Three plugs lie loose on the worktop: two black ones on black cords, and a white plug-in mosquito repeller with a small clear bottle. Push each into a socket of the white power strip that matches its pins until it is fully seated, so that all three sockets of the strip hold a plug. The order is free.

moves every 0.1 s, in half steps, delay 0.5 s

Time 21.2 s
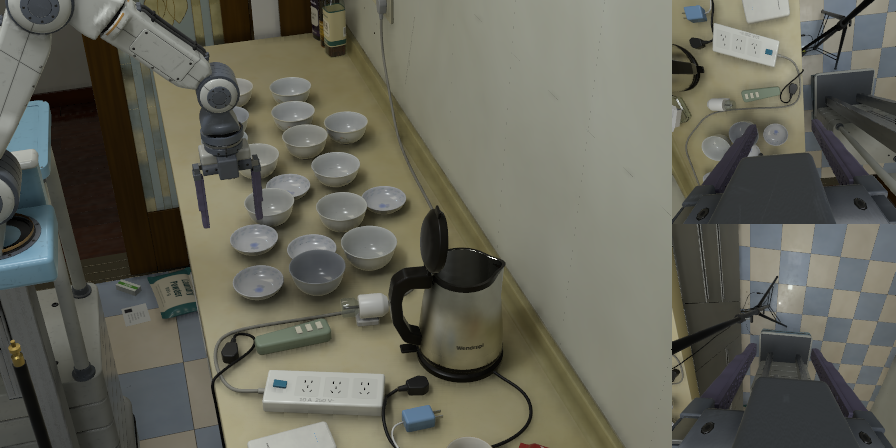C535 R336722481500600500403500477080e290617520 L443724588500600500403500477080e386616576

hold
R500504500 L500504500
R500514500e500514500 L500514500e500514500
R500530500e500530500 L500530500e500530500
R500548500e500546500 L500548500e500546500
R500564500e503556497 L500564500e504556500
R500566500e503560497 L500568500e505560502
R500564500e502560499 L500564500e503560501
R500562500e500560500 L500562500e500560500
R500560500e500560500 L500558500e498560501
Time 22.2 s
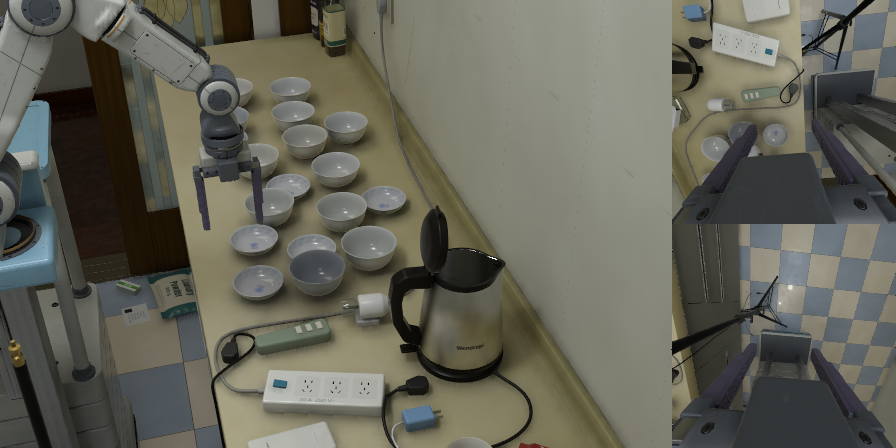C535 R336725481500600500403500477080e290621520 L443727588500600500403500477080e386619576

R500560500e500560500 L500560500e500560500
R500556500e498558501 L500556500e498558501
R500556500e498558501 L500556500e497558499
R500556500e498558501 L500556500e498558501
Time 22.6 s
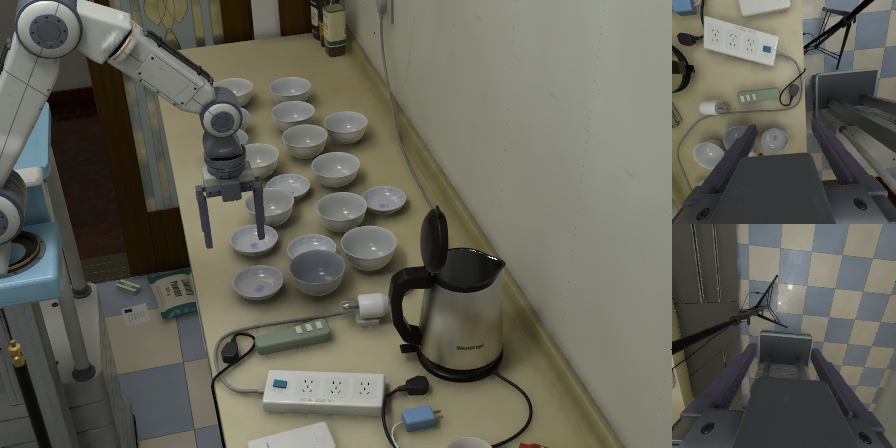C535 R336735481500600500403500477080e291630520 L443738588500600500403500477080e387629576

R500556500e498558501 L500556500e498558501
R500550500e497556503 L500550500e496556500
R500536500e495546504 L500536500e493546498
hold
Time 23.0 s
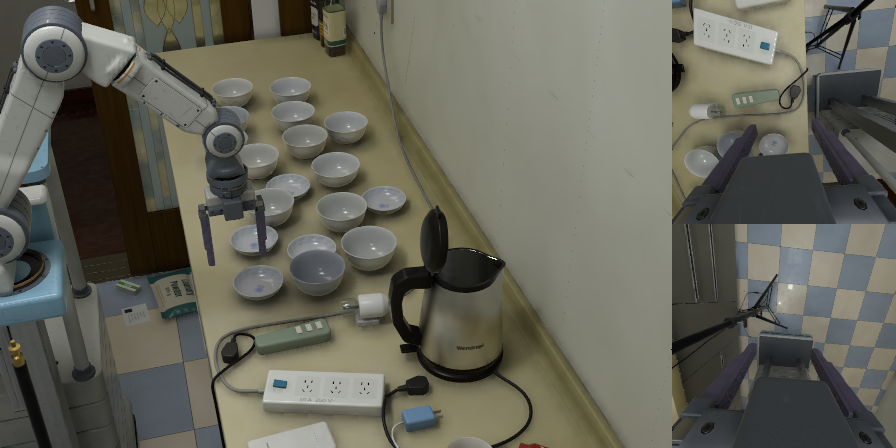C535 R336745481500600500403500477080e291639520 L443747588500600500403500477080e387638576

hold
hold
hold
L497508497500476500460
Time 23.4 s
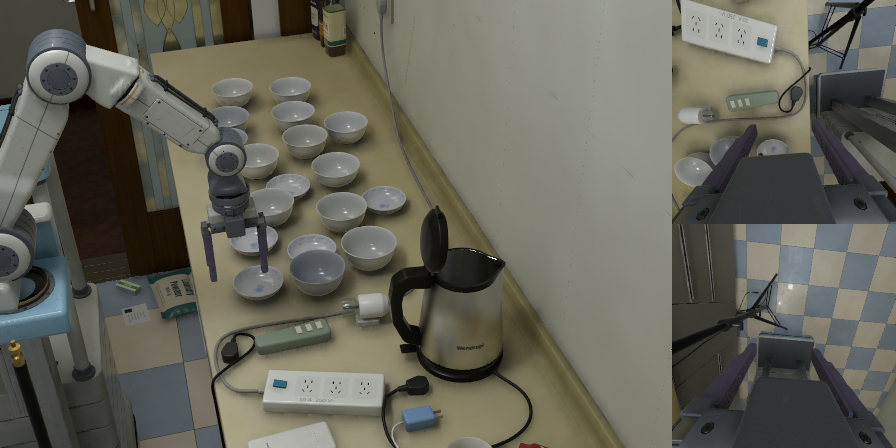C535 R336753481500600500403500477080e290648520 L443755588500600500403500477080e386647576

L493516494500452500500
L490524491500422500500
L489528487500404500500
L488530485500394500500
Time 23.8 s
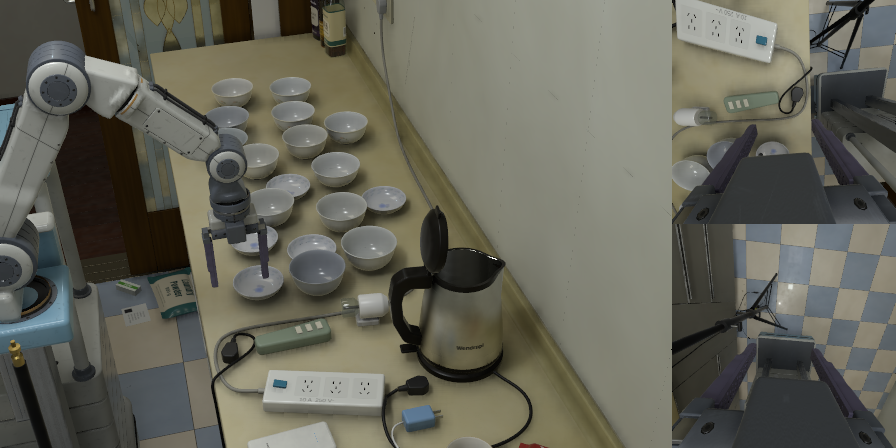C535 R336754481500600500403500477080e290650520 L443757588500600500403500477080e386648576

L486532486500388500500
L487532488500386500500
L487532488500386500500
L489532487500386500500
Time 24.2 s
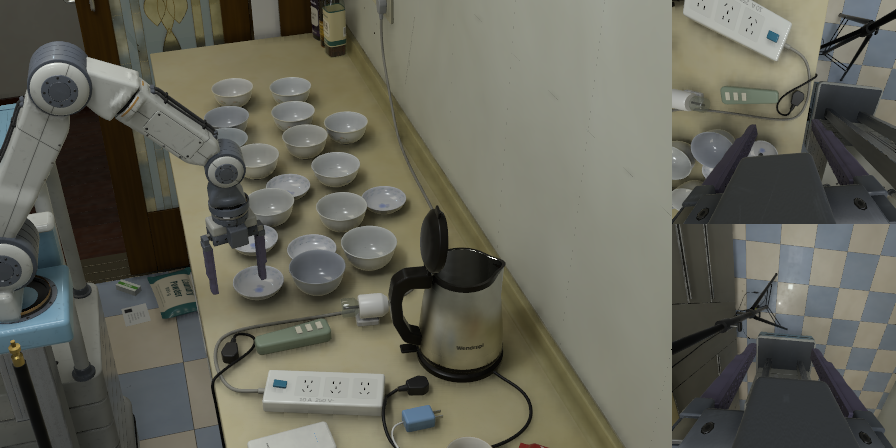C535 R336755481500600500403500477080e290650520 L442760587500600500416500446078e387648576

L489534487500386500500
L489536487500386500500
L489538487500386500500
L489538487500386500500
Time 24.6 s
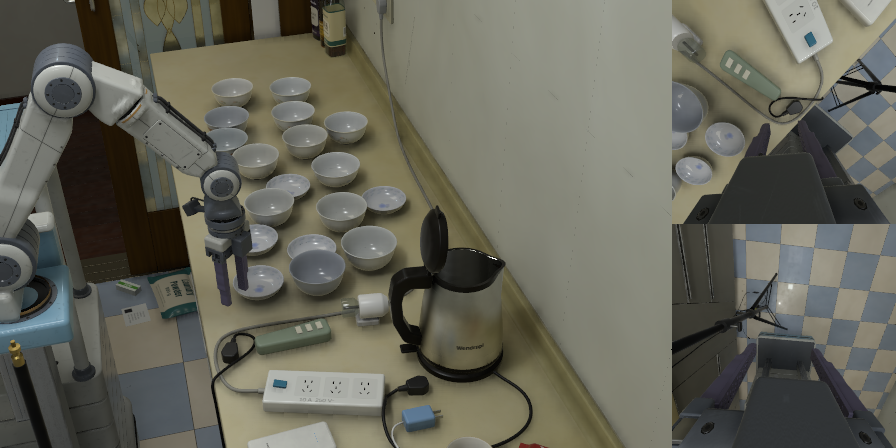C535 R336755481500600500403500477080e290650520 L440765585500600500461500408040e388649575

L489538489500384500500
L489538489500384500500
L490538491499386498500
L490538491499390498500
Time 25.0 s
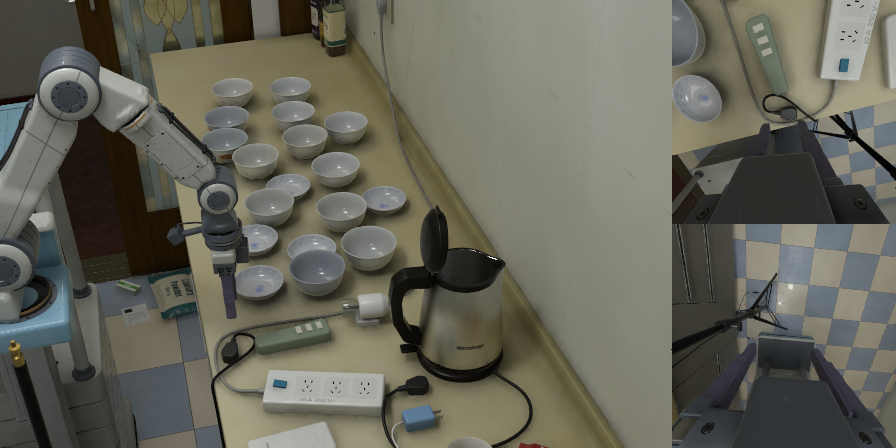C535 R336755481500600500403500477080e290650520 L438770583500600500521500402040e391651575

L490536491500398500500
L493530492500414500500
L495524493500432500500
L497516497500452500500
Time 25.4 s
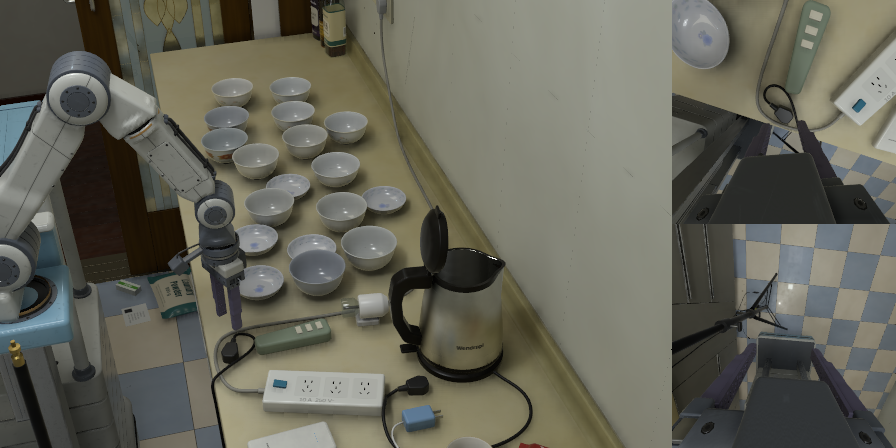C535 R336755481500600500403500477080e290650520 L436776581500600500574500432040e394653575

L497510499500468500500
L497506499500482500500
L497504499500490500500
hold
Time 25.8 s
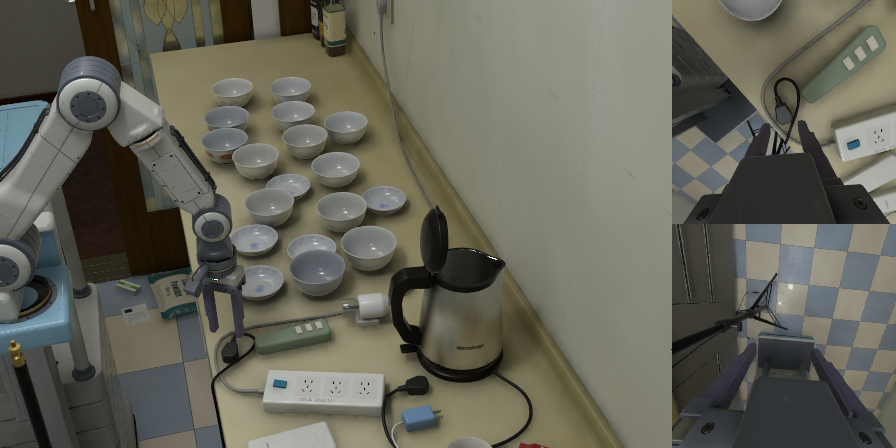C535 R336755481500600500403500477080e290650520 L435781580500600500597500476040e397655574

hold
L500500500500498500500
hold
hold
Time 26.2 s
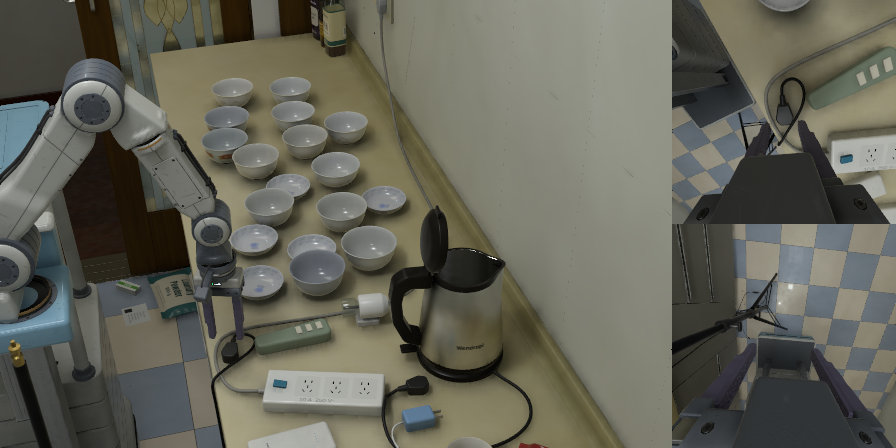C535 R336755481500600500403500477080e290650520 L435783580500600500599500490040e398655575

hold
L503516501
L503534501
L503548501
L503550501500498500500
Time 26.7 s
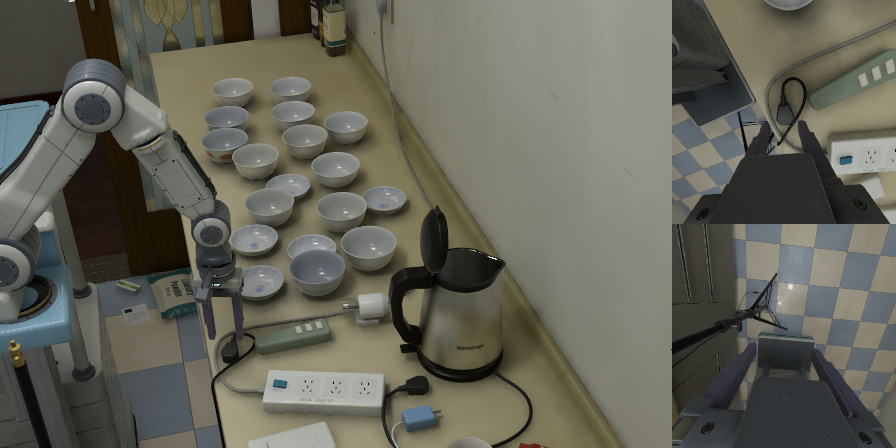C535 R336755481500600500403500477080e290650520 L435783579500600500600500491040e398655574

L501544502
L501538502
L500528500
L500520500
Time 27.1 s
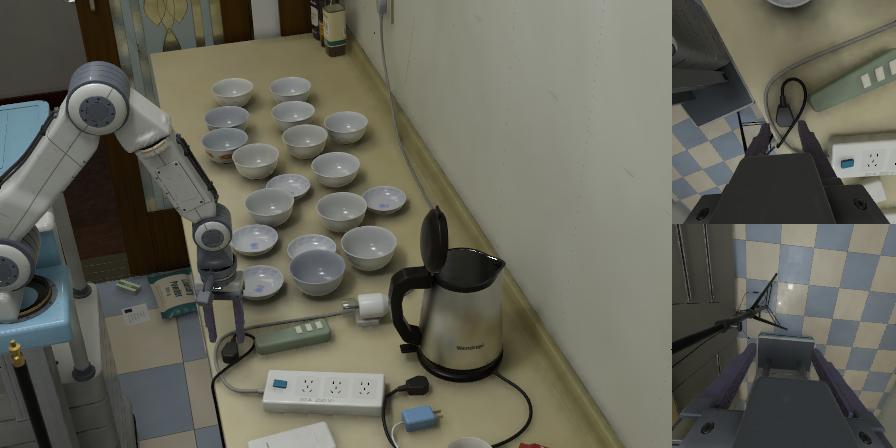C535 R336755481500600500403500477080e290650520 L435787580500600500600500491040e401658575

hold
hold
L500502500
hold
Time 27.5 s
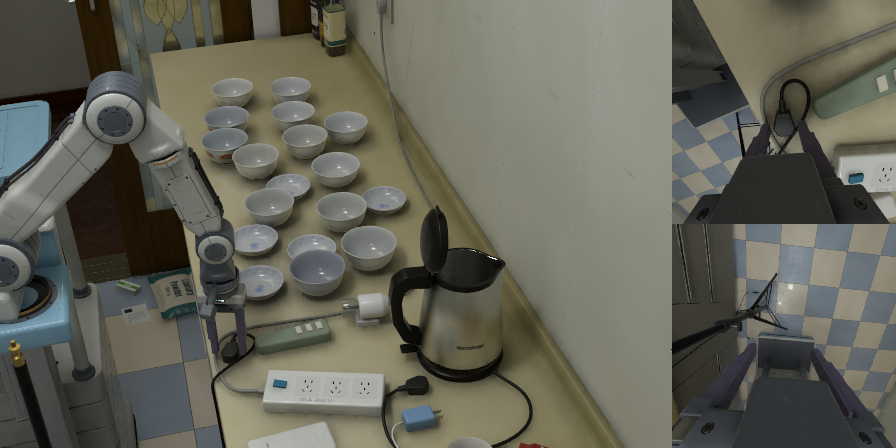C535 R336755481500600500403500477080e290650520 L435793580500600500600500492040e406662576

hold
hold
L500500500500500500460
hold
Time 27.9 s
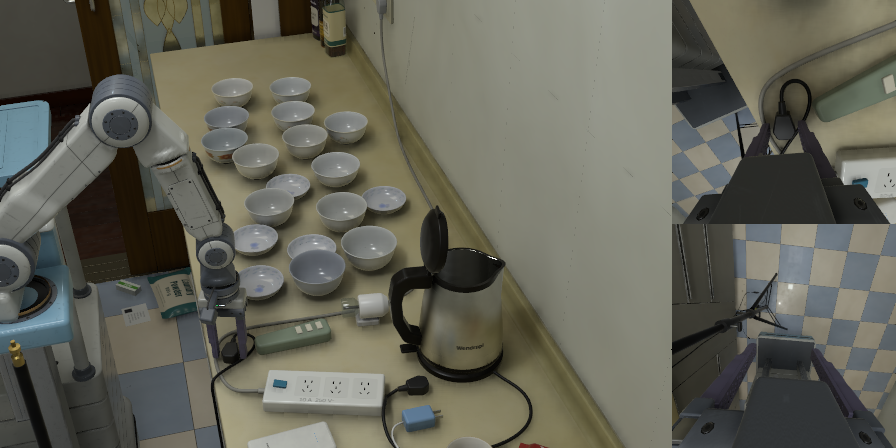C535 R336755481500600500403500477080e290650520 L435794580500600500600500492040e407663576

hold
hold
hold
hold
hold
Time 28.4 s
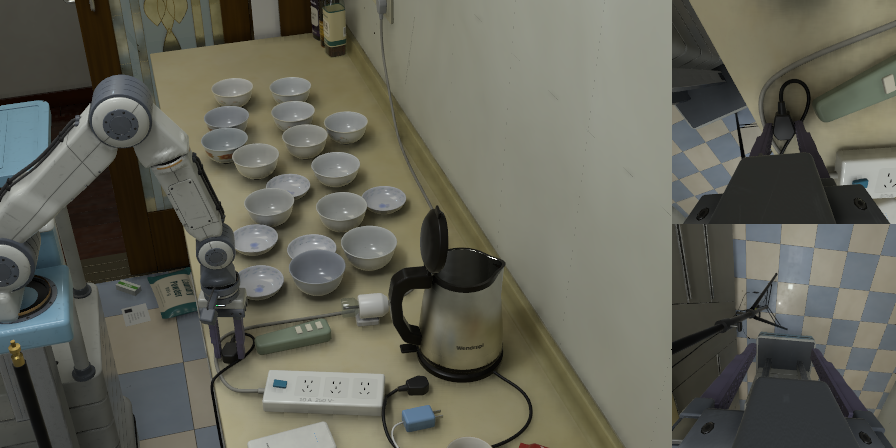C535 R336755481500600500403500477080e290650520 L435794580500600500600500492031e407663576

L500494500
L500484500
L500462500
L502436499
L509424495500514500500
L516430487500536500500
L523448482500560500500
L525466482500580500500
L527480481500590500500
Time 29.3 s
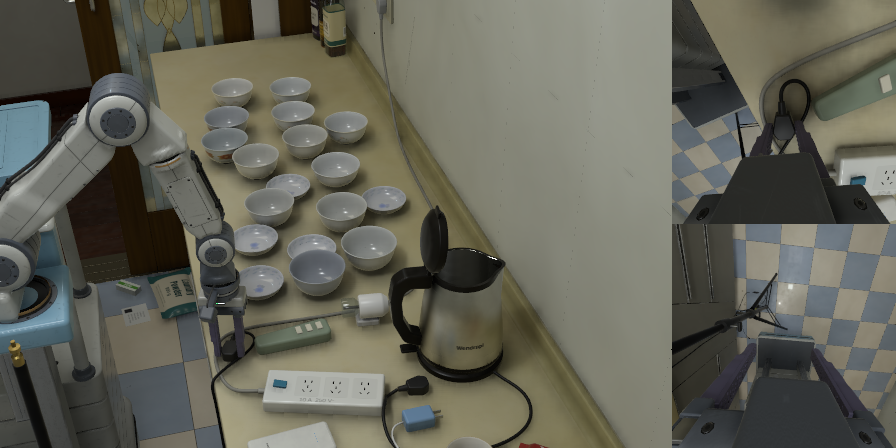C535 R336755481500600500403500477080e290650520 L435791580500600500600500492031e404660575

L529490480500596500500
L533496479500598500500
L534498476500600500500
L536498475500600500500
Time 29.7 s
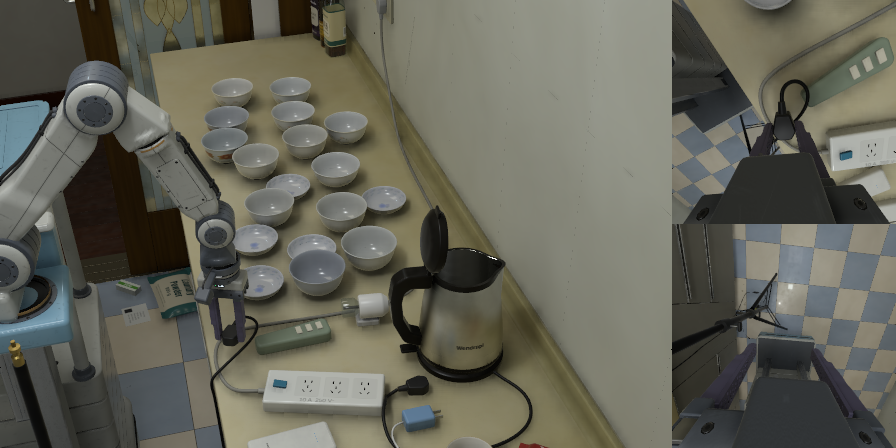C535 R336755481500600500403500477080e290650520 L438781578500600500596500473031e398655573

L536498475499598498500
L537500473499598498500
L537500473499598498500
L539498472499600498500
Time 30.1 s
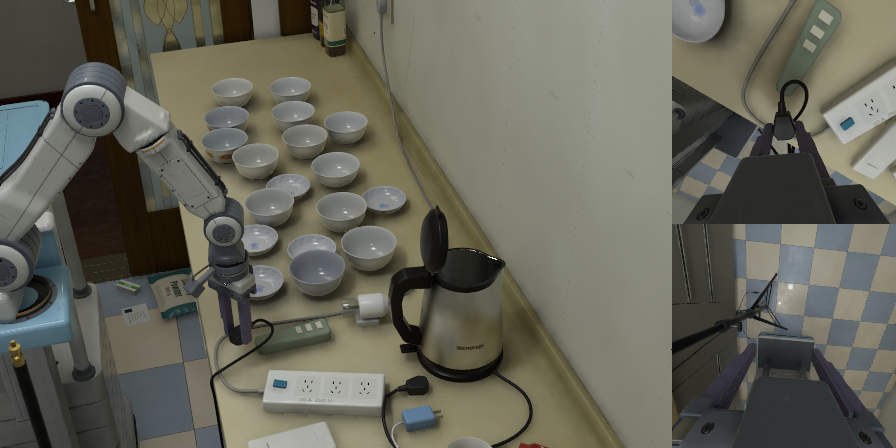C535 R336755481500600500403500477080e290650520 L442780575500600500570500429031e400656571

L540498471500600500500
L540498471500600500500
L542500471500598500500
L543500468499598498500
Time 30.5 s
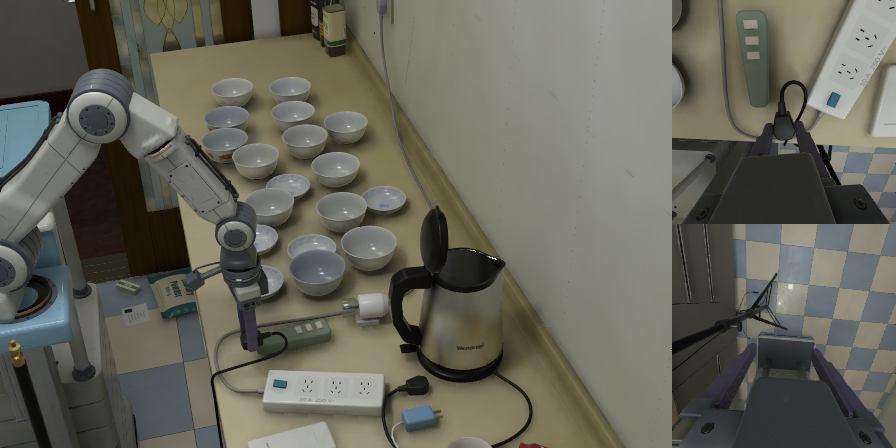C535 R336755481500600500403500477080e290650520 L447779571500600500525500403031e402658569

L545500467499598498500
L545500467499598498500
L545498467499600498500
L545498467499600498500
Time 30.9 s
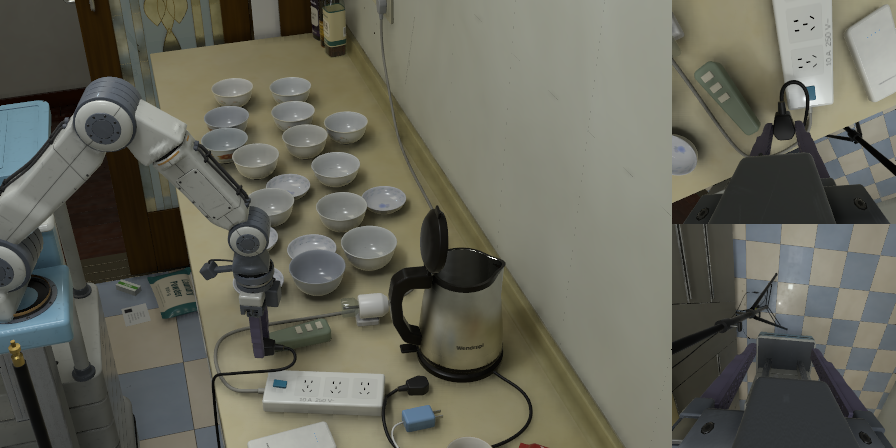C535 R336755481500600500403500477080e290650520 L454779566500600500471500404031e406661567

L545498467499600498500
L542500469500596500500
L537502473500590500500
L530504478500574500500
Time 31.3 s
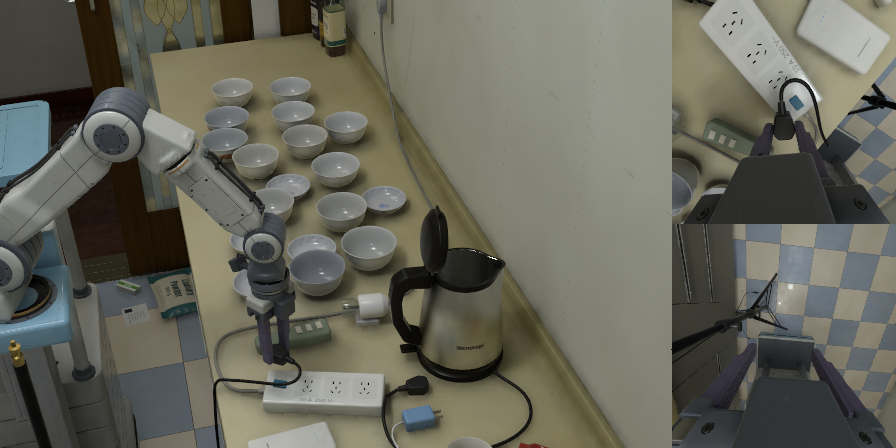C535 R336755481500600500403500477080e290650520 L461780561500600500427500432031e409664564

L525506482499554498500
L518508486500532500500
L512510491500516500500
L507510495
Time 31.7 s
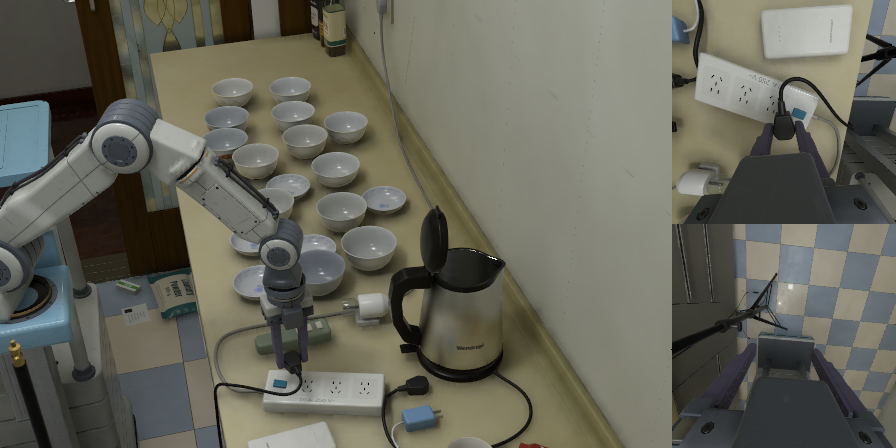C535 R336755481500600500403500477080e290650520 L467779556500600500402500478031e412668562

L502510499
hold
L500504500
hold
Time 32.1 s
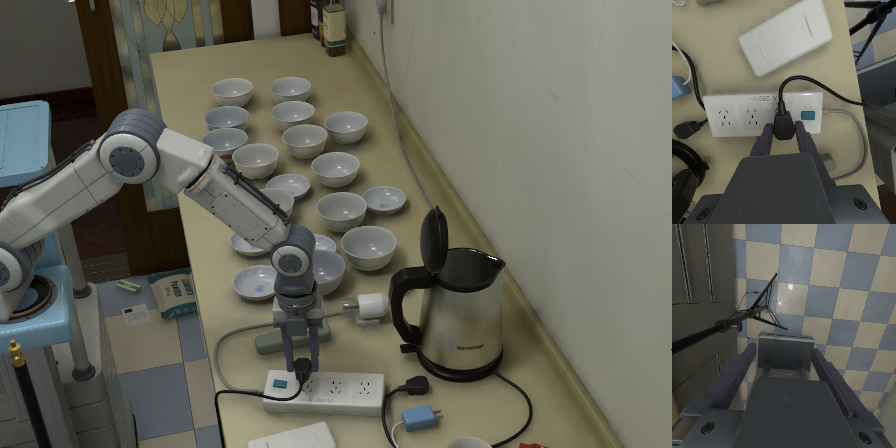C535 R336755481500600500403500477080e290650520 L471780554500600499400500507031e414671560

hold
hold
hold
hold
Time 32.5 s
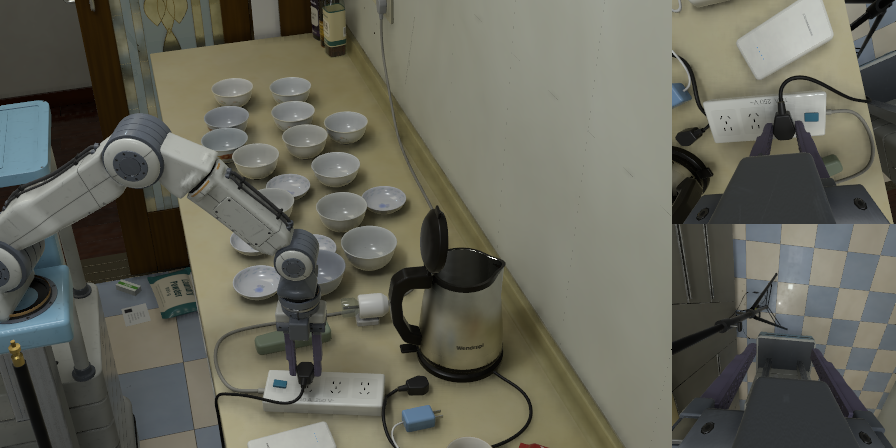C535 R336755481500600500403500477080e290650520 L472782553500600500400500509031e415672560

hold
hold
L503510503500504500500
L504518505
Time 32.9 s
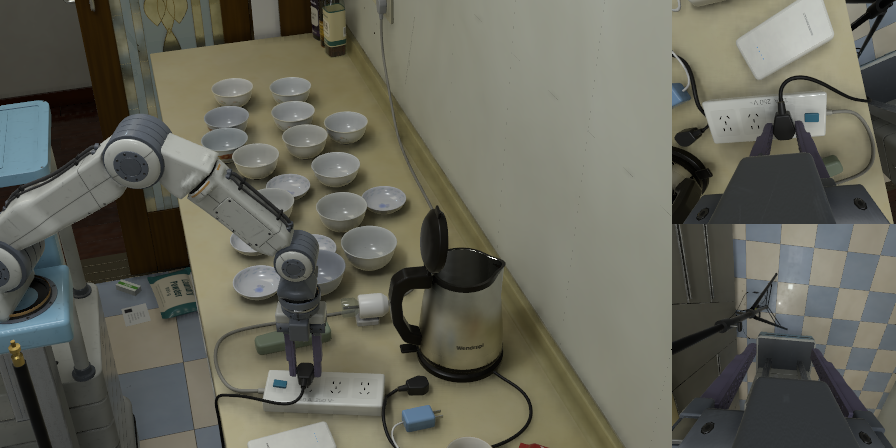C535 R336755481500600500403500477080e290650520 L472782553500600500400500509031e415672560

L504526505500504500500
L501526502
L500524500
L500522500
L500520500
L500522500
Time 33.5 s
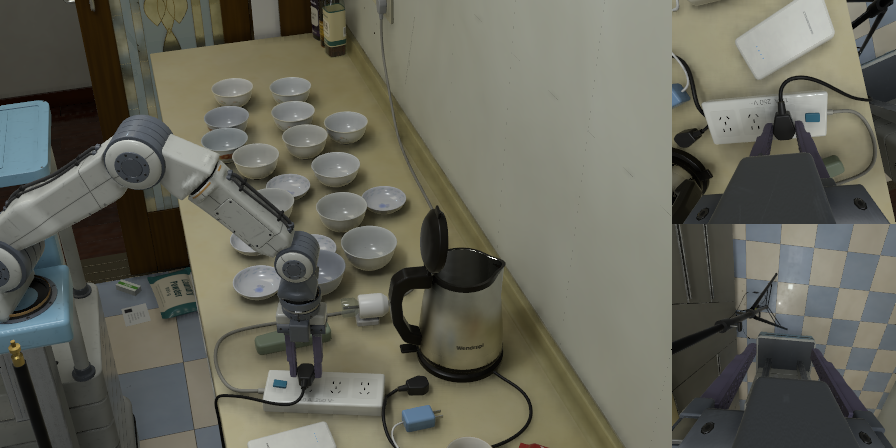C535 R336755481500600500403500477080e290650520 L472784554500600500401500510031e416673560

L500528500
L500532500
L500532500
hold
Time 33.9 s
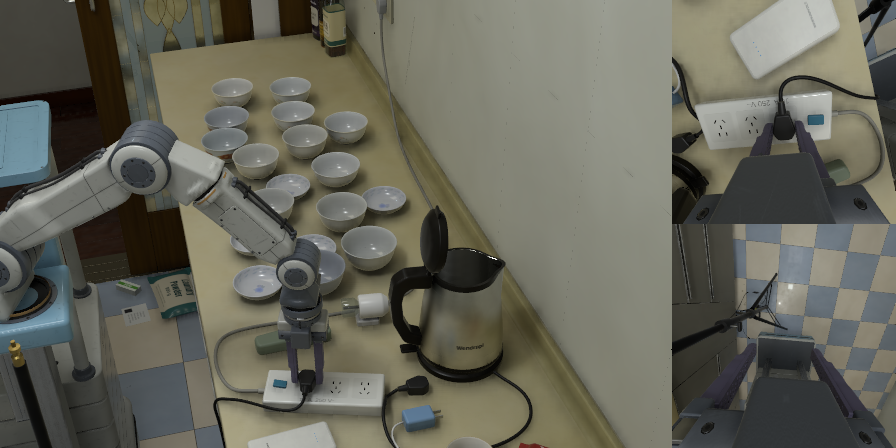C535 R336755481500600500403500477080e290650520 L472787554500600500401500511031e417675560

hold
L500530500
R502500499 L500518500
L500506500
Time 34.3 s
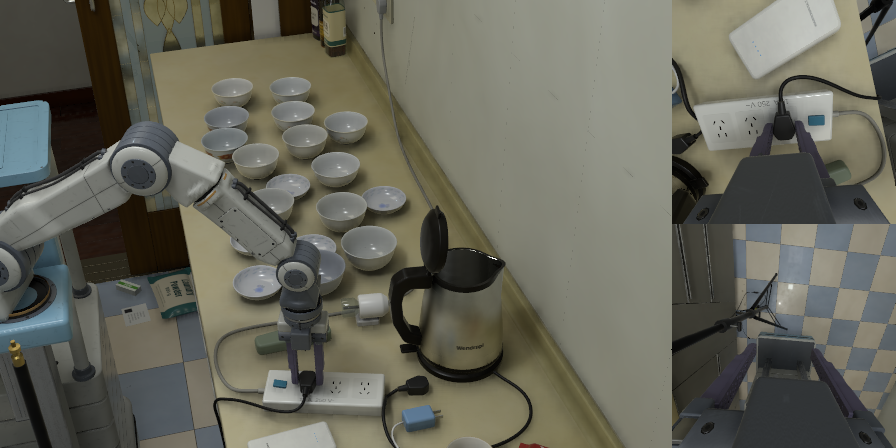C535 R336755481500600500403500477080e290650520 L472787554500600500401500511031e418675560

L500498500
L500492500
L500490500
hold
L500490500
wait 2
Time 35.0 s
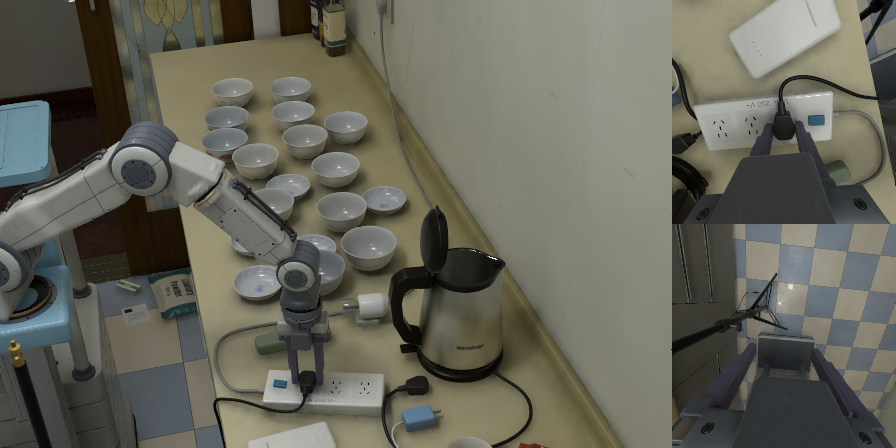C535 R336755481500600500403500477080e290650520 L472787554500600500401500511031e417675560

hold
hold
L500504500
L500510500
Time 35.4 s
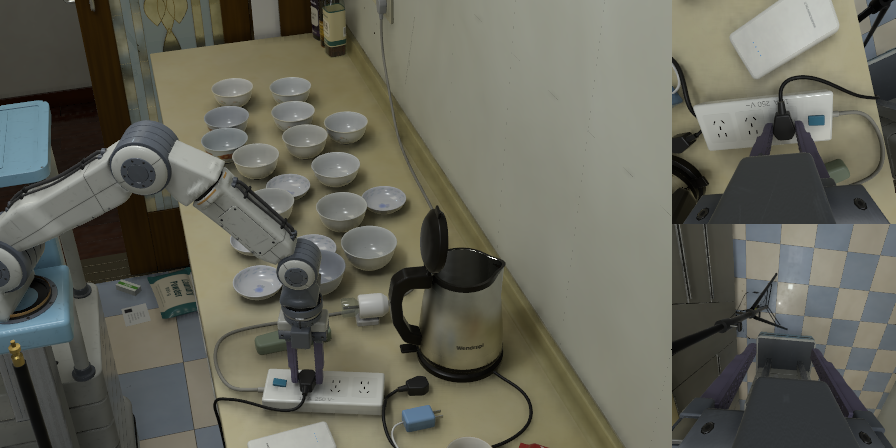C535 R336755481500600500403500477080e290650520 L472787554500600500401500511031e417675560

hold
L500506500
hold
hold
L500502500500500500516
